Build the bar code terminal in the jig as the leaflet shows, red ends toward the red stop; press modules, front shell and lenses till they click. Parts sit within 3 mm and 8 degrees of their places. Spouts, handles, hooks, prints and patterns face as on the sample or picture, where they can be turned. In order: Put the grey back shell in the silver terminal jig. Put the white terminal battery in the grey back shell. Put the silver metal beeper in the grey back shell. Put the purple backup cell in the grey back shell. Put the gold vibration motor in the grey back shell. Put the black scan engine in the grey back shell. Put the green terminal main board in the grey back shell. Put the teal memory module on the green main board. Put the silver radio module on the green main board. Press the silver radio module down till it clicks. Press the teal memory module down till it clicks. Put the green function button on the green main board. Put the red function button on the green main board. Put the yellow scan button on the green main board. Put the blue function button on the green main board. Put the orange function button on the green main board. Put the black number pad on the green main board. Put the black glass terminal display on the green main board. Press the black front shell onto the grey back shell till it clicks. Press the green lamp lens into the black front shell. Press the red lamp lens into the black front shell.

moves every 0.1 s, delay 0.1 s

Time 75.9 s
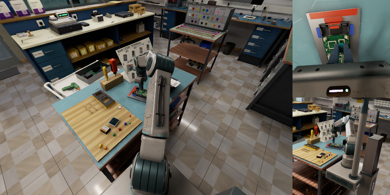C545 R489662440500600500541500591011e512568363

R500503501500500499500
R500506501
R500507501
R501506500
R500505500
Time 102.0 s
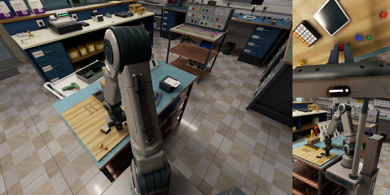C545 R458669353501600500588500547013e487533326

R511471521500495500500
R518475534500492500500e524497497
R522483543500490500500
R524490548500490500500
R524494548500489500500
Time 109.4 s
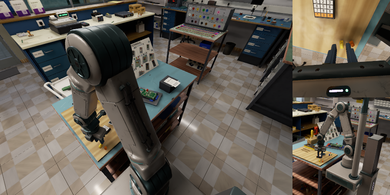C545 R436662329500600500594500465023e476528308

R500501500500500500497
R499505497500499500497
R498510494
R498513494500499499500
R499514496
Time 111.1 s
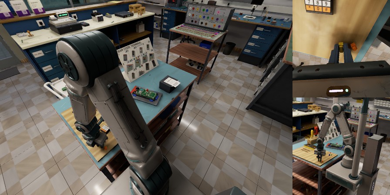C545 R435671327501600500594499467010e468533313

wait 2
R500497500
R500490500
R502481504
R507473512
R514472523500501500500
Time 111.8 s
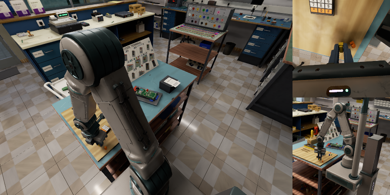C545 R436666328501600500594499467011e472531311

R522477536
R527485544500501500500
R528491548500501500500e518500514
R529495548500501500500
R529498548
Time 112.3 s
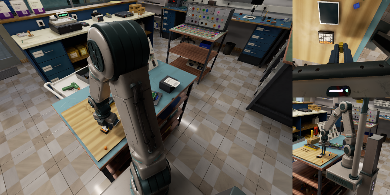C545 R448656349500600500594500465011e485527311

R529499548500501500500
R529499547500502499500
R529499548
R529499548501501500500
R529499548
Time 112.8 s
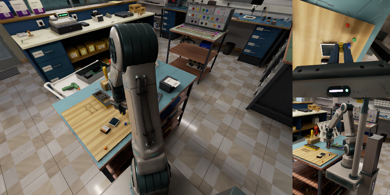C545 R464656374501600499593499463011e491531322

R529498547501501500500
R528498547e514514525
R529499548500501500500
R529499548500502500500
R528499547
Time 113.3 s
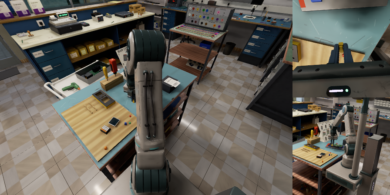C545 R480655400500600499592500462011e498538335

R528500547
R529501547501501500500
R527503545
R524506539500501500500
R518509529
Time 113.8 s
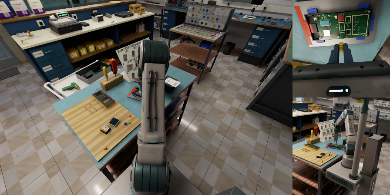C545 R495656425500600499592500460011e504550349

R511511518
R504509509
R501504503
hold
hold
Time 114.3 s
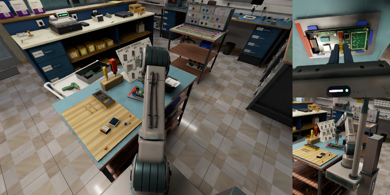C545 R499660431500600499591500459011e506557356

hold
hold
R499505500501500499500e502502501
R499510500
R500512500
R501511500
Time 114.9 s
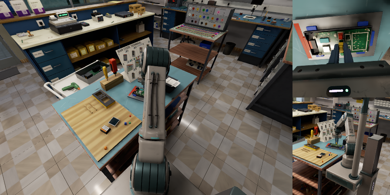C545 R499662432501600500591499460011e507558356

R500508499
R500505499
R500503500
R500503500
R500503500
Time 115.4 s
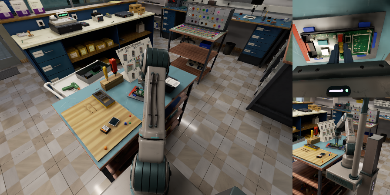C545 R499665431501600500591499459011e507560358

R500503500
hold
hold
R500503500500500500511
hold
hold
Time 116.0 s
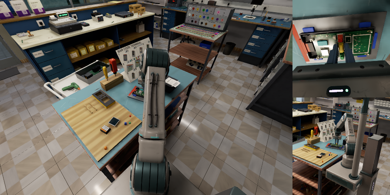C545 R499666432501600500591499459021e507560358

hold
R500499500
R500498500
R500495500
R500491500
R497484495
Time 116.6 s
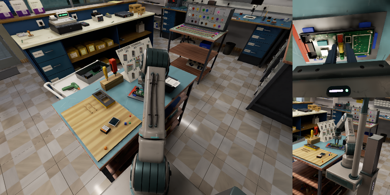C545 R499666431501600500591499459022e507560358

R493477487500499500500
R487477474500496500500
R482483462500494500500
R478491454500494500500
R476496451499493500500
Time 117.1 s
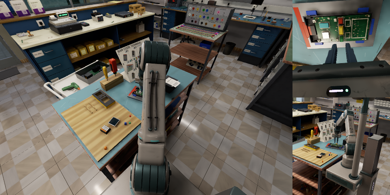C545 R494656421501600501593499464022e504549349

R476499451499493500500
R476501451500493500500
R476501451500493500500
R476501451499493500500e494484476
R476503452499494500500
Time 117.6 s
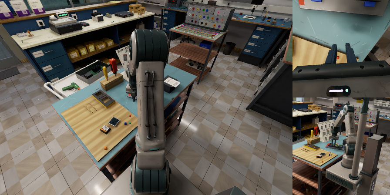C545 R481656395501600501597499476022e499537333

R477504452500494500500
R478506454500493500500
R481509460499494500500
R486511472499496500500
R491512483
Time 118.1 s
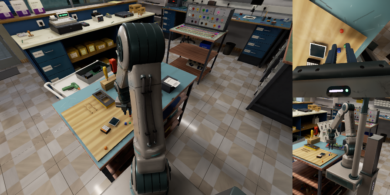C545 R469659371501600501599499488022e494531323

R496509492
R499504498
hold
hold
R499504496500499501497
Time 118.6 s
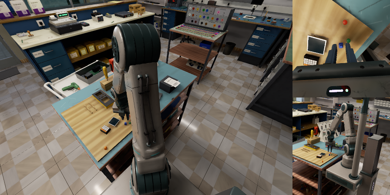C545 R466662366501600501599499490022e492531323

R498508492500498501497
R499511492
R499511495500499500500
R499511498
R500509499
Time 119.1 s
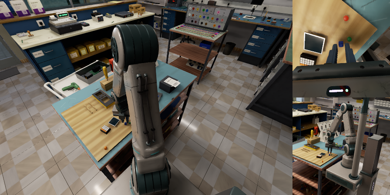C545 R466666363500600501600500492019e491532325

R500507500
R500504500
R500502500
hold
hold
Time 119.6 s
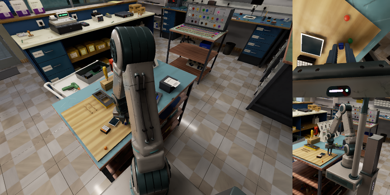C545 R466670363500600500600500492019e490534328

R500500500500500500489
hold
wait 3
R500500500500500500504
R500499500
R500494500
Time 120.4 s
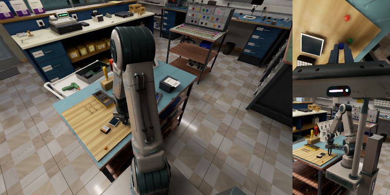C545 R466670363500600500600500492012e489534328

R500500500500500500506
hold
hold
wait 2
R500499500
R500495500
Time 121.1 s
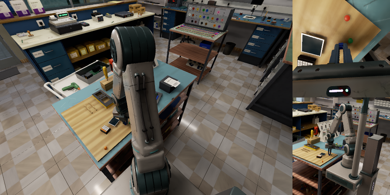C545 R465669363500600501600500492009e490534328

R500490500
R502483502500499500500
R504476507500496500500
R510474518500490500500
R516476529500484500500
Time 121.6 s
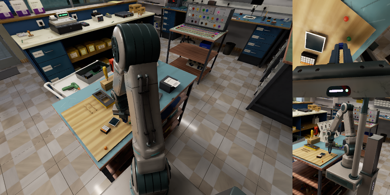C545 R466662364500600501600500495009e493531322

R522482539500479500500
R525488544500476500500
R526493546500474499500
R527497546500474499500
R526498546500474500500
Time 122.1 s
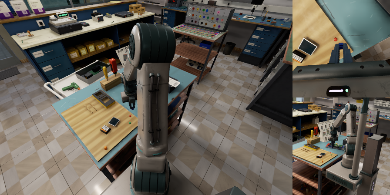C545 R478653384500600500594500533009e502533327

R526498546500474500500
R527498546500474500500e524520526
R526499545500474500500e524523526
R525501543501475500500e521524524
R522504540501477500500
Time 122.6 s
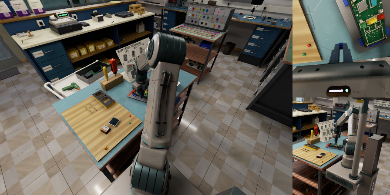C545 R492652409500600499568501573009e514543341

R519506533501481499500
R515508526500486499500
R508508516500491500500
R504508507
R501505502501499500500
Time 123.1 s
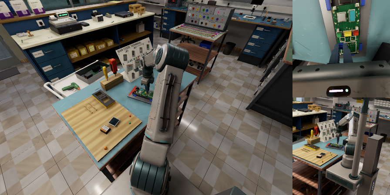C545 R501656425501600499542501591009e520554351

hold
hold
hold
R499505500500499500500
R498510500
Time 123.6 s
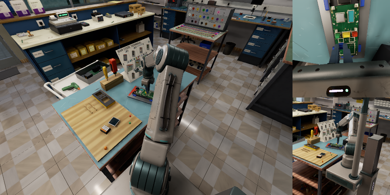C545 R502657426501600500541500591009e521555352

R499512500
R500511500
R500509500
R500506500
R500503500
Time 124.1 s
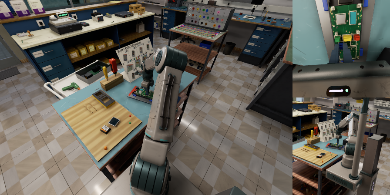C545 R501663426501600500540500592009e520558354

R500502500
R500503500
R500503500
hold
hold
R500502500499500500515
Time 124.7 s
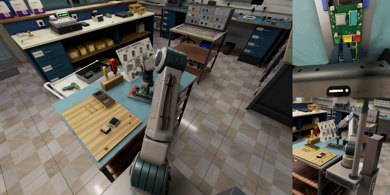C545 R501664426501600500540500592009e520558354

hold
hold
hold
hold
R500499500
R500495500
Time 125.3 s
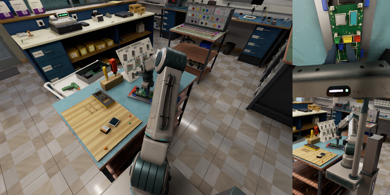C545 R501664426501600499540501592024e520559355

R500490500
R497486494501499500500
R491481484500498500500
R484481473500496500500
R477487463500495500500
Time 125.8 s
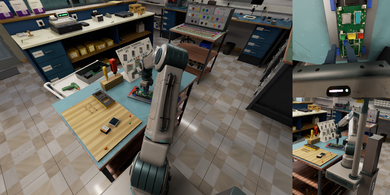C545 R498657421501600500538500592024e520554351

R474494456500494500500e493476476
R473498453500494500500
R473500454500494500500
R471500454499493500500
R472501454499493501500
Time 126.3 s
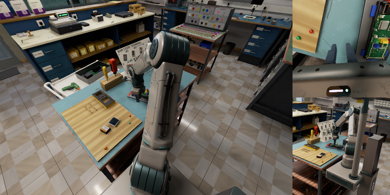C545 R484655398501600500528499596024e514541338

R473501454499494501500
R473501454500494500500
R472500454500494500500
R472500454499494500500
R473501454499494500500e487490483
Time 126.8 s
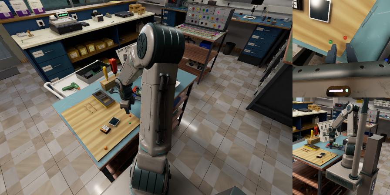C545 R469655373501600500516500599024e506533327

R473501454500493500500e487491484
R473501454500493500500e486492483
R472501454499494500500
R472501454499494500500
R473502454500494500500
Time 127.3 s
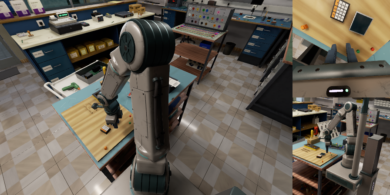C545 R454656348501600500504500600024e498528317

R473504453500494500500
R474506457499494501500
R478508463499495501500
R484510473499496500500
R491512483
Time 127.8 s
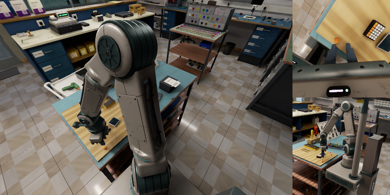C545 R441659326501600500494500600024e488527312

R496510492
hold
hold
hold
hold
hold
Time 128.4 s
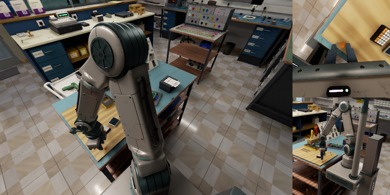C545 R440662323501600500493500600024e484529315

R499500501
hold
R500500501
hold
hold
R504505501500499500500
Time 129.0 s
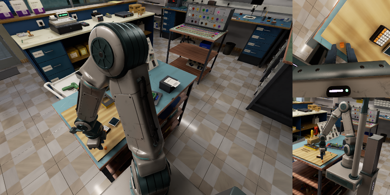C545 R439662323501600500493500600024e484529315

R508510501
R508514501
R505515501501500501500
R502514501
R501511500
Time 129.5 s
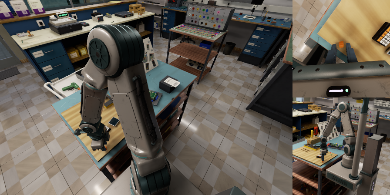C545 R442668324500600500492500600024e481531318

R500508500
R500505500
hold
hold
R500500500
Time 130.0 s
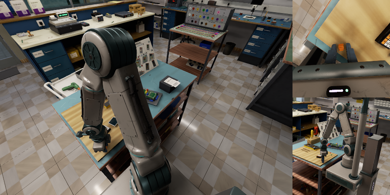C545 R443672324500600500492500600024e477532320

hold
R500500500500500500486
hold
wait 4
R500499500
R500495500
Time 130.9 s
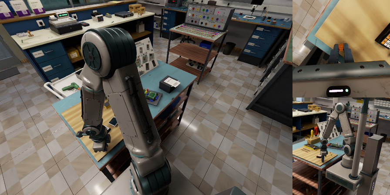C545 R442672324500600500492500600012e477532320

R501489501
R503480504
R506474510500501500500
R512474522500503500500
R519477535500505500500e530493493
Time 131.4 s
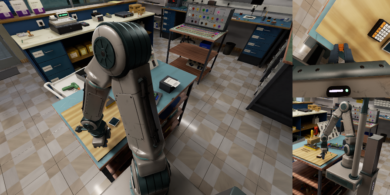C545 R444662327500600501493499600012e486529315

R524484543500506499500e526498501
R526490547500506500500e520501507
R527495548500506500500e517504512
R528498548500506500500
R528499548500506499500
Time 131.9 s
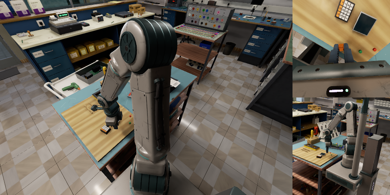C545 R458656351500600500504500600012e499527316

R527499548501506499500
R527499548501506500500
R527499548501507500500
R527499548500507500500
R527499548500506500500
